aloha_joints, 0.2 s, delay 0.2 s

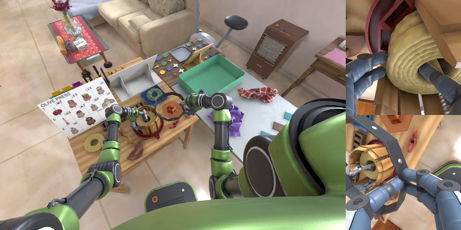R joints 16 -6 129 52 -84 127, 488 -203 1102, 30 23 -92, -60 -71 -37, 0, tips 0 -7 145, 12 7 146, -12 7 146. L joints -5 21 63 45 -63 132, 593 64 887, -18 -27 -95, 69 -72 7, 45, tips 0 31 144, 12 -30 146, -12 -32 146. Torso joints 767. Base. Camera 100 -19 1757, 49 -14 -86, -28 -96 0
[-0.094, 0.360, 1.096, 0.785, -1.106, 2.298, 0.36, 0.000, 0.031, 0.144, 0.012, -0.030, 0.146, -0.012, -0.032, 0.146, 0.278, -0.107, 2.243, 0.900, -1.468, 2.210, 0.00, 0.000, -0.007, 0.145, 0.012, 0.007, 0.146, -0.012, 0.007, 0.146, 0.767, 0.000, 0.000, 0.000]

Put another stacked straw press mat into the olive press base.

[-0.083, 0.325, 1.313, 0.737, -1.247, 2.422, 0.37, 0.000, 0.033, 0.145, 0.012, -0.030, 0.146, -0.012, -0.032, 0.146, 0.284, -0.111, 2.245, 0.911, -1.464, 2.206, 0.00, 0.000, 0.016, 0.131, 0.012, -0.010, 0.137, -0.012, -0.010, 0.137, 0.767, 0.000, 0.000, 0.000]
